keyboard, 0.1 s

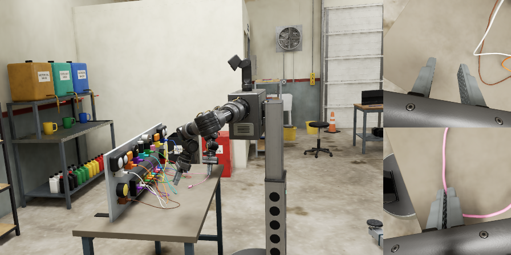R 85 748 2309, -17 88 -44, -94 0 35, 2. L -115 580 1687, -42 91 -9, -20 0 98, 33. Base. Camera 1584, -1 17 98, 100 5 0

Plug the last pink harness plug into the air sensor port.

R> d2 f4 w6
